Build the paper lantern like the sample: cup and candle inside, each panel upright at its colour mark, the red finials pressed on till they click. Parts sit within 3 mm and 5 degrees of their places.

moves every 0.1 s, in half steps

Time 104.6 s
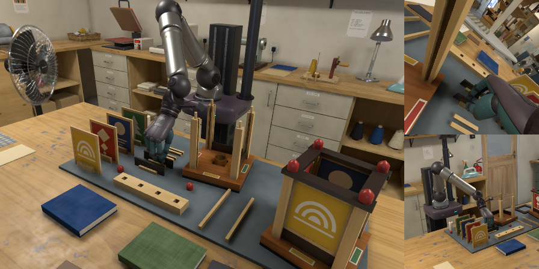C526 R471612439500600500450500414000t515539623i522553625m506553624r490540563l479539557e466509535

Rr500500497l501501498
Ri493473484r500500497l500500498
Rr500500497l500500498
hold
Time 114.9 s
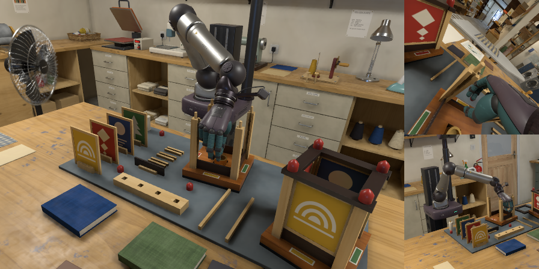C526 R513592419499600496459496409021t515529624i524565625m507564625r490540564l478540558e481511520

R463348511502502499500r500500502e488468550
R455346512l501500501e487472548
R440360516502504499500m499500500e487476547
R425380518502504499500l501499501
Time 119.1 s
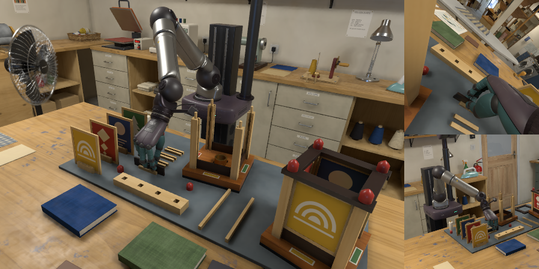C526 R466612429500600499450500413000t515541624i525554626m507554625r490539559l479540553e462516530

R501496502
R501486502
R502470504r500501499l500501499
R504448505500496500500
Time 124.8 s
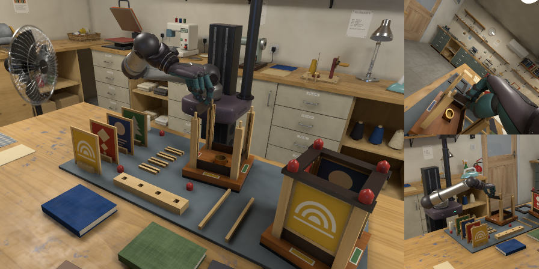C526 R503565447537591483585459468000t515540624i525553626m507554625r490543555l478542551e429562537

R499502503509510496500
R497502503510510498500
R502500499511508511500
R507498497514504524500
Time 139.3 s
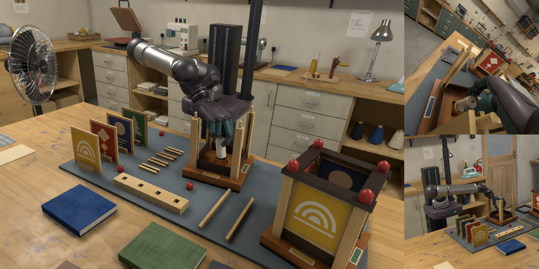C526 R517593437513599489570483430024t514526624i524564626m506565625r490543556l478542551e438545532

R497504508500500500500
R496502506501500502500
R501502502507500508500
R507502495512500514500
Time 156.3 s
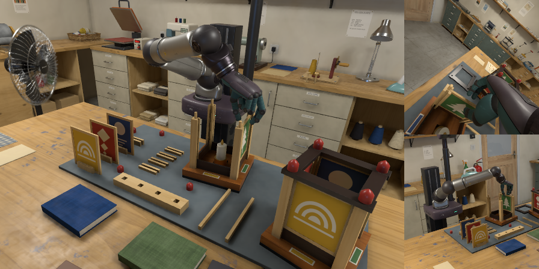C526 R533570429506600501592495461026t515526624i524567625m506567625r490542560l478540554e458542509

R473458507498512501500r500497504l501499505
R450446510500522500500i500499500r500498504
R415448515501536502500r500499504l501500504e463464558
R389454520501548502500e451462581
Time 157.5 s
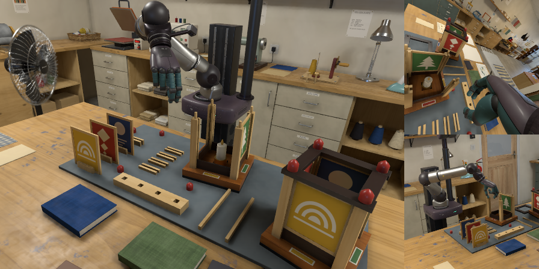C526 R476560437502600498529498404026t515526624i524567625m506568625r490540566l479539560e443524547

R358532523501564502500e501476565
R358534523501564502500
R358534522503564501500
R358534522503564501500
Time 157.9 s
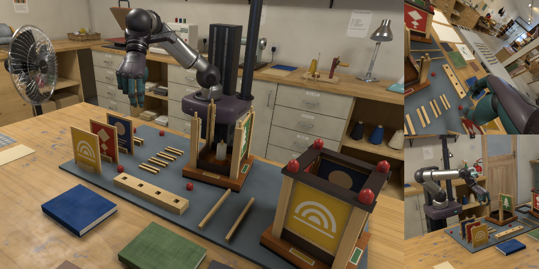C526 R456565440501600498497498400026t515526624i524567625m506568625r490540566l479539560e444520557

R359532521503564501500e514482518
R362534522502562504500e510486509
R378540520501554502500
R400548515501544502500
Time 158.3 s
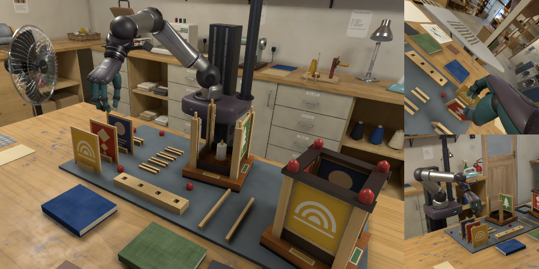C526 R433571443501600499463500407026t515526624i524567625m506568625r490540566l479539560e446517559

R433564510501530502500
R462574507501518502500
R484570504
R495552504e489514494
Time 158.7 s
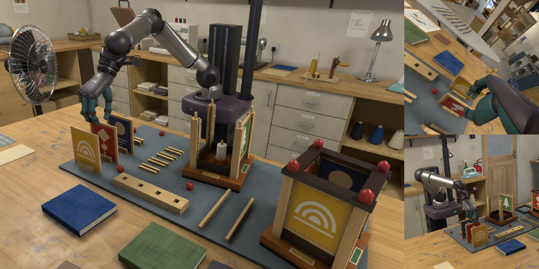C526 R424583444500600500450500413026t515526624i524567625m506568625r490540566l479539560e445518557

R501530502
hold
hold
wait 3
Rt500503500i500495500m500496500
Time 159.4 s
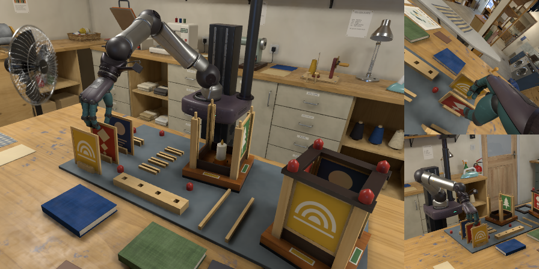C526 R424586444500600500450500413026t515526624i524567625m506568625r490540566l479539560e444519557

hold
Rt500503500i500495500m500496500
Rt500503500i500495500m500496500
Ri500495500m500496500
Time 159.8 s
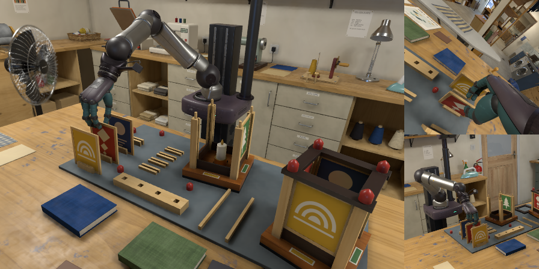C526 R424586444500600500450500413017t515530624i524561625m506563625r490540566l479539560e444519557

Rt500503500i500495500m500496500
Rt500503500i500495500m500496500
Rt500503500i500495500m500496500
Rt499503501i500494500m500495501
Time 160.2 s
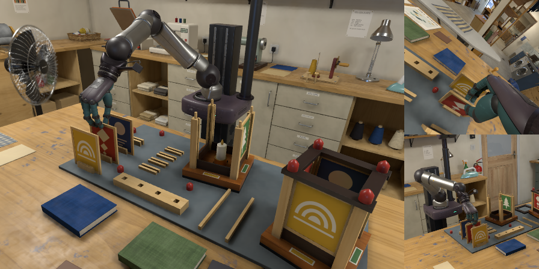C526 R424586444500600500450500413008t516533624i524554626m506557625r490540566l479539560e444519557

Rt499503500m500495500
Rt500504500m500495500
Rt501511496i498494497m500496497
Rt504530486i495484492m499488492r500501498l500500498
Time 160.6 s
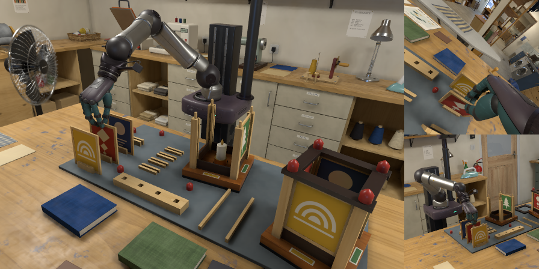C526 R424586444500600500450500413002t515535624i524551626m506552625r490540566l479539560e444519557

Rt507545472i493476486m498480486r500500497l501500497
Rt508547468i491474485m497479485r500500497
Rt507547468m497478486r500500497l501501497
Ri491472485r500500497
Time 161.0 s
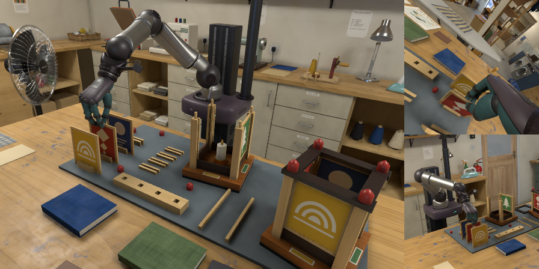C526 R424586444500600500450500413000t515538623i524551626m506552624r490540562l479539556e444519557

Rt508546469i491472484r500500497l500500498
Rm498478485r500500497l500500498
hold
Rr500501498l500501498
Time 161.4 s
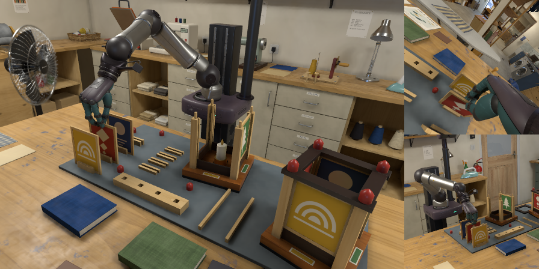C526 R424586444500600500450500413000t515537623i524551626m506551624r490540559l479540554e444519557

R502492504
R502482504
R502464504r499501499l500501499
R503444503500498500500
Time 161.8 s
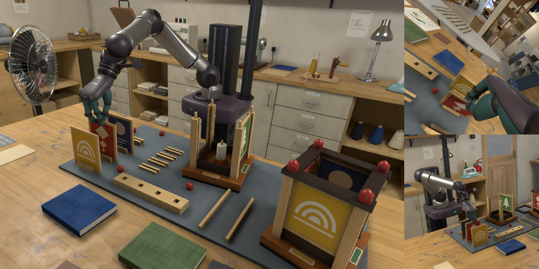C526 R424583445500600500450500413000t515537623i524551626m506551624r490541557l478541552e445519558

R512430502500492500500
R525428503498482501500r500501499l500501499
R542434502494472502500e496498523
R556442505493462503500e491506530
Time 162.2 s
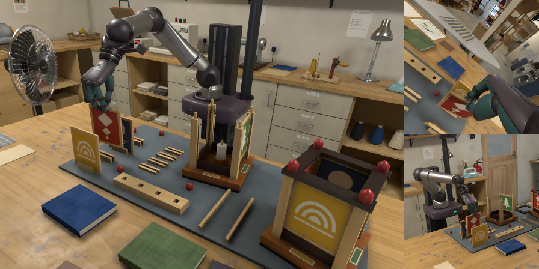C526 R428572445499600498460498409000t515537623i524550626m506551624r490542556l478542551e446517560

R568448507491454504500e483512533
R572452507489450505500e480518530
R574454506489450505500e476524527
R574454506488450503500
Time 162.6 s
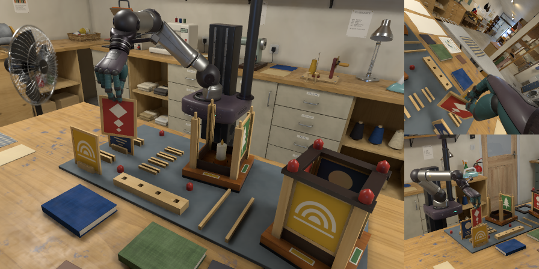C526 R440564445498600492486491401000t515537623i524550626m506551624r490542556l478542551e443519565

R574454506489448500500
R572454507489448500500
R571452505488448498500
R571452505488448498500
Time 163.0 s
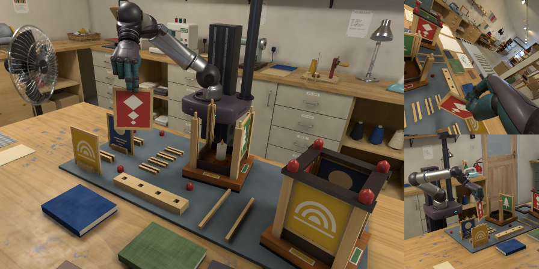C526 R451556446501599485516485402000t515537623i524550626m506551624r490542556l478542551e439524567

R571452505488448496500
R572454507488448496500t509547468i491472483m498479486r500501500e472546473
R572454507490450496500e475546465
R571456505490450496500
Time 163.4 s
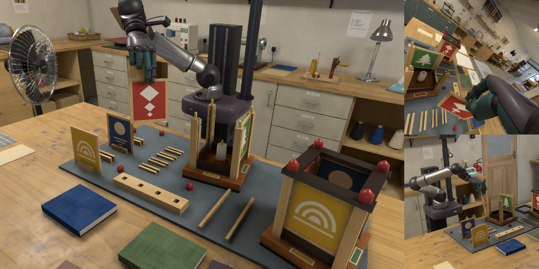C526 R464549446508598480543478412000t515537623i524550626m506551624r490543556l478542551e434531563

R573456505490448496500
R573458505489448494500
R573460505491448493500
R571462505492448490500
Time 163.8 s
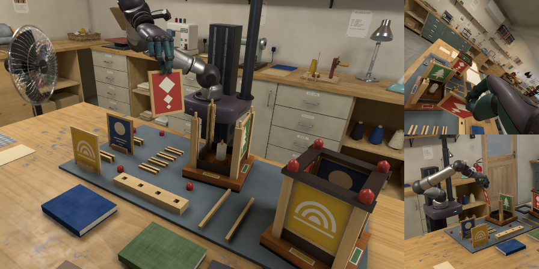C526 R476542446517596478566472430000t515537623i524550626m506551624r490543556l478542551e433537555

R571462503492448490500
R571464503492448490500
R568468502493452492500
R562472503494456492500e519522430
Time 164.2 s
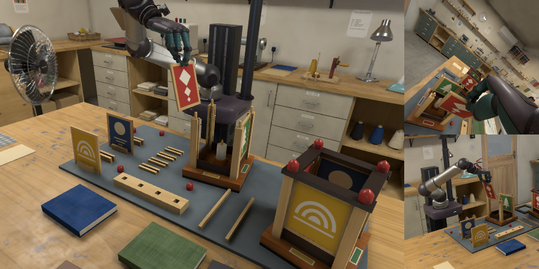C526 R486537447527594480580467450000t515537623i524550626m506551624r490543556l478542551e434541543

R549480504495466493500e517518441
R534486503498476494500
R520490502498484496500
R512494502499492498500
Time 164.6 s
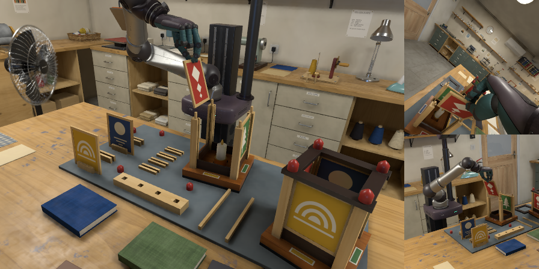C526 R493534447533593483586463465000t515537623i524550626m506551624r490543556l478542551e436543535

R505498502
hold
hold
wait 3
R499498503501504493500
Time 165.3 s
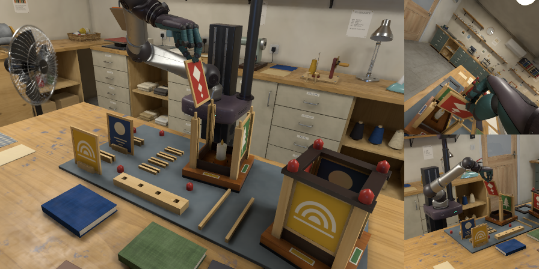C526 R494534447534593483586463466000t515537623i524550626m506551624r490543556l478542551e437543535

R499498503501506487500t510546468i491471482
R499498503501506487500
R499500503501504491500
R501510502
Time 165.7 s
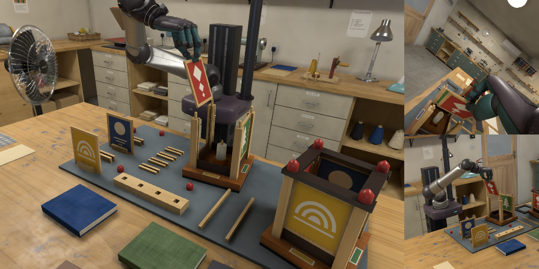C526 R494534447539591483583458463000t515538623i524550626m506551624r490543556l478542551e435546536

R500522500
R500528500
R500526500
R499520503498498501500
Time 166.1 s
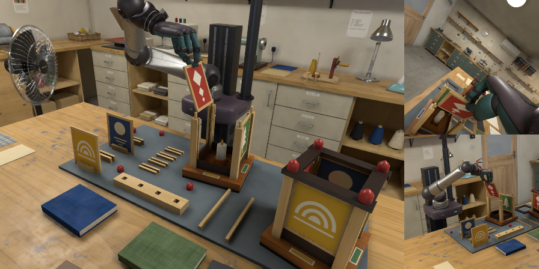C526 R493538446539590483582457463000t515538623i524550626m506551624r490543556l478542551e434548537

R500514504496496502500
R496508506494492502500
R496506506494490502500
R499504507498492501500
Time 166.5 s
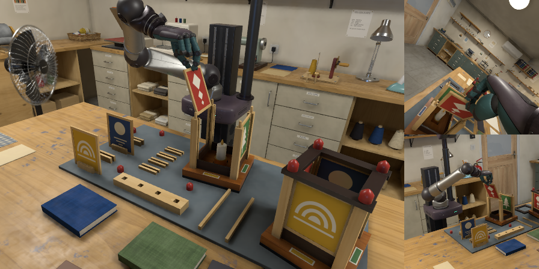C526 R493540447539590482584457467000t515538623i524550626m506551624r490543556l478542551e433549536

R500502506502496499500
R502502504504502498500
R498502501506506498500
R496504500507510497500
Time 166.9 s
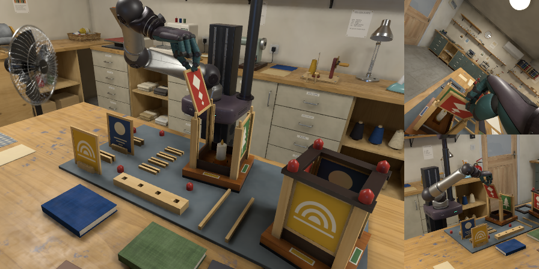C526 R493541447540590484584457466000t515538623i524550626m506551624r490543556l478542551e433550536

R497502497508510499500
R512496493511508511500
R529490486514504524500m498480487e538446467
R546488479517500536500e558430450
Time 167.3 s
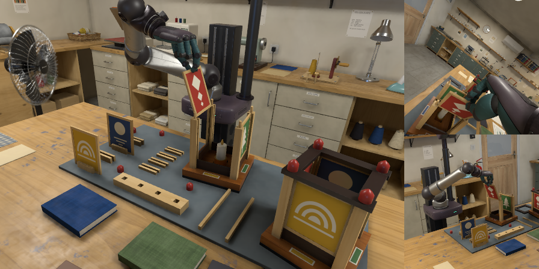C526 R493541446537592486583460461000t515538623i524550626m506551624r490543556l478542551e435546536

R553492476517498541500
R556496477517498543500
R553500481516500539500
R537500489511502528500
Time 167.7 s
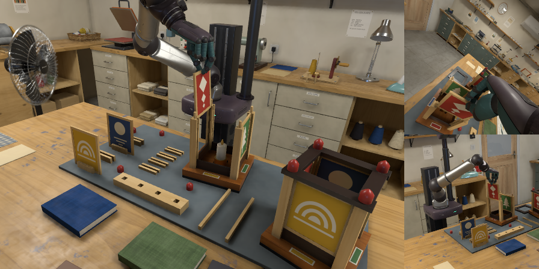C526 R502540442513599498590487458000t515538623i524550626m506552624r490543556l478542551e447534526

hold
R504498500500500506500
hold
hold
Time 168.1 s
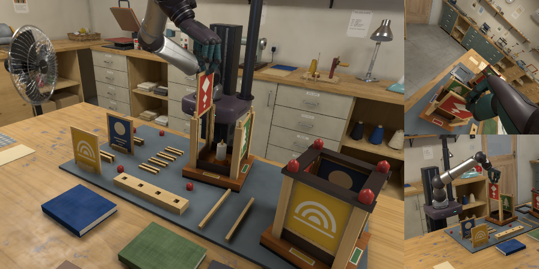C526 R504540441506600500590494458000t515538623i524550626m506552624r490543556l478542551e451531524

Rt510546469i490470481
hold
hold
R500516504499502498500
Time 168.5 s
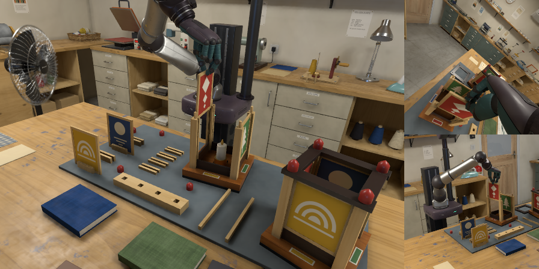C526 R504540441506600500591494458000t515538623i524550626m506552624r490543556l478542551e451531524

R500536504498502496500
R498566505
R500586504e460546514
R500602504e460552512
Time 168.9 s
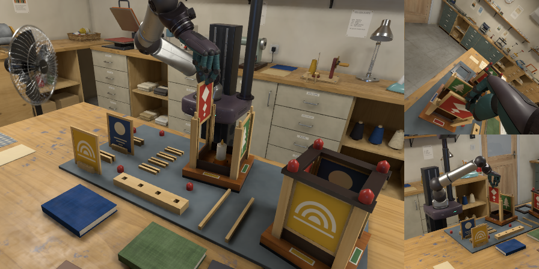C526 R504547441507600499590493457000t515538623i524550626m506552624r490543556l478542551e446535527

R500606504e463552511
R500596504e470546510
R500580504
R501560502
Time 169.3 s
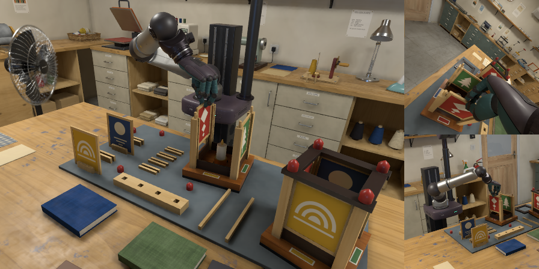C526 R504566442508600499590493457000t515538623i524550626m506552624r490543556l478542551e441543528

R501542502
R501524502
hold
hold
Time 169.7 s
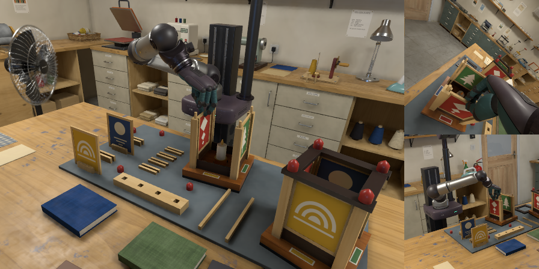C526 R504571441508600499590493457000t515538623i524550626m506552624r490543556l478542551e439545529

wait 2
R499498503t505526488i495484492m499489494
Rt499500500i500499500m500499500
R499496503t500498500i500502500m500502500
Rt500497500i501504500m500504500
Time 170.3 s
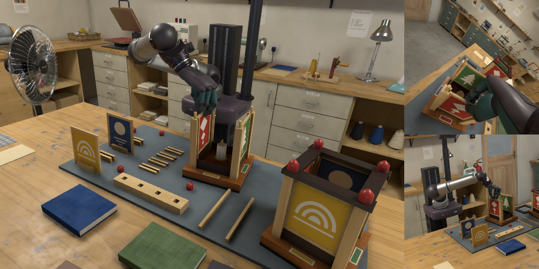C526 R504571442508600499590493457003t515534624i524551626m506553625r490543556l478542551e439545529

R501496502t501492500i501513499m500511500r500499502l500499501
R499494503t501488500i501520498m500513500r500500504l501498505
R494486502498504501500t500492500i500516498r500499504l500499503
R486478502498508501500t500498500i499506499r500497504l501498505
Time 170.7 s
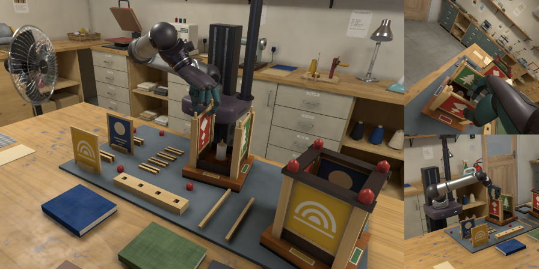C526 R503570441508600499590493457028t515524624i524568625m507566625r490542560l478541554e439544529

R465466499500518500500i499499501r500497504l500500503
R444458495500530500500t500502501
R416466491501544502500r500500502l500500502e489472546
R396478489501556502500t500501500r500500502e485472558
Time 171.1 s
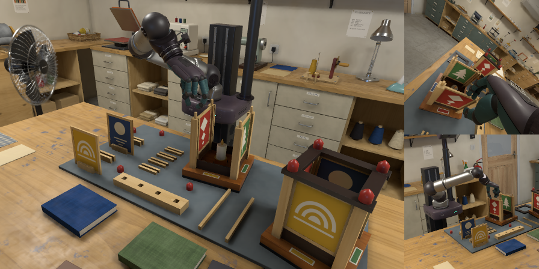C526 R495565440507600498583493444026t515526625i524567625m507567625r490539564l478540558e439540534

R382494486502564504500e485474563
R375506486502566504500r500501502
R375512486502568504500l501499501
R375516486502568504500
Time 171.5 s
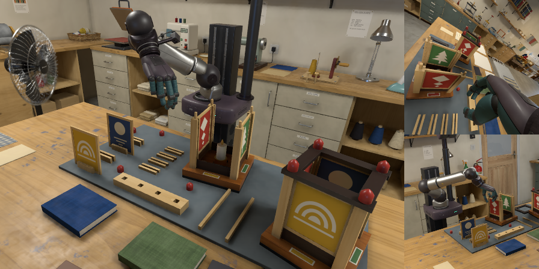C526 R473565437504600497553495415026t515527624i523567626m507567625r490540566l479539559e437536544

R375516484502568504500
R375514484501568502500e508472529
R375514484501568502500e510474520
R375514484501568502500e513476510
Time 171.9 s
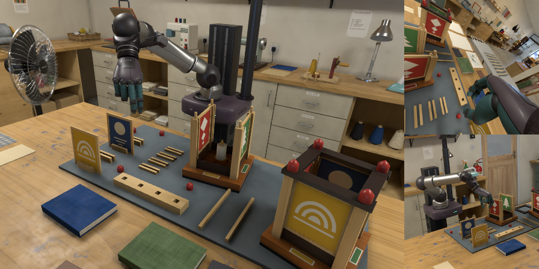C526 R452568434502600497516497401026t515527624i523567626m506567625r490540566l479539560e438531550

R375516484503568503500
R375516484503566503500
R377516484503566501500
R377516485503566501500
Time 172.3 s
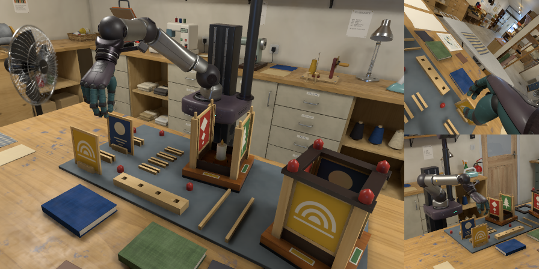C526 R431571432501600499478499402026t515527624i523567626m506567625r490540566l479539560e441527549

R391522488503560501500e514498466
R409532490501550502500e506508467
R439552493501534502500
R464568495501520502500
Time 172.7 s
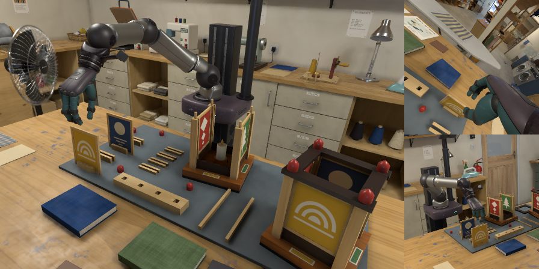C526 R417577430501600500453500412026t515527624i523567626m506567625r490540566l479539560e442527544

R482566499501510502500
R494552502
R501532502
hold
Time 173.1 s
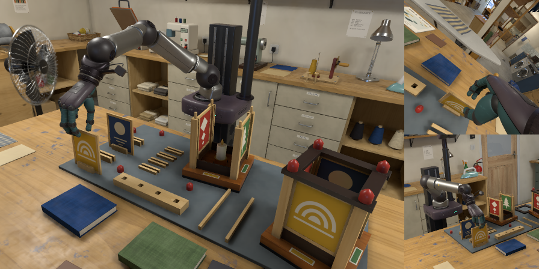C526 R415586430500600500451500413026t515527624i523567626m506567625r490540566l479539560e441529543

hold
hold
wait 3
Rt500504500i500495500m500496501
hold
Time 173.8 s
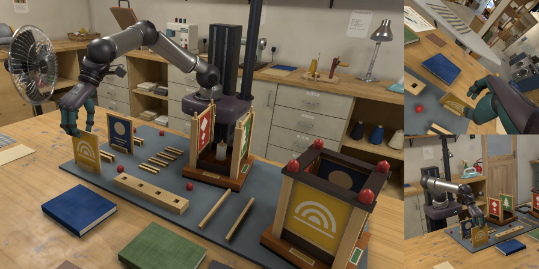C526 R415586430500600500451500413021t515528624i524564626m506565625r490540566l479539560e441529543

Rt500504500i500494500m500495500
Rt500504500i500494500m500494500
Ri500494500m500494500
Rt500504500i500494500m500495500
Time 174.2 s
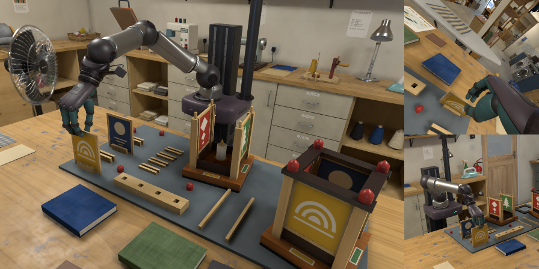C526 R415586430500600500451500413010t516533624i524557626m506558626r490540566l479539560e441529543

Rt500504500i500494499m500494499
Rt499504500i500494499m500494499
Rt499504500i500496500m500495500
Rt501510497i499496498m499497498r500500499
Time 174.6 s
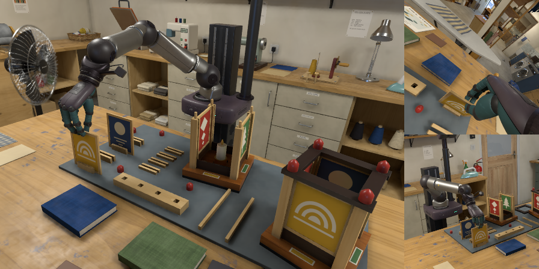C526 R415586429500600500451500413003t515535625i524552626m507553626r490540566l479539560e441529543

Rt504530486i496487493m499489492r500500497l500500498
Rt507545472i494478488m498480486
Rt508546468i494475486m497478485r500500497l501500497
Rt508546468i494473485m496476485r500500497
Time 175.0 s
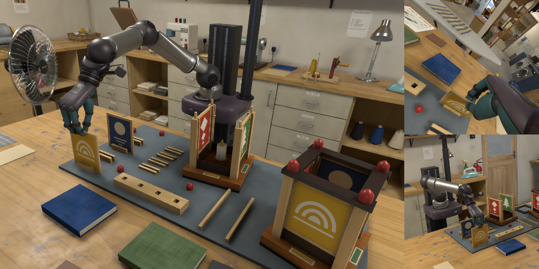C526 R415586429500600500451500413000t515539623i523553625m506553624r490540563l479539557e441529543

Rr500500497l501501497
Rt508545469r500500497
Rr500500497l500500498
Rt508546468l500500498
R501496502r500501497l500500498
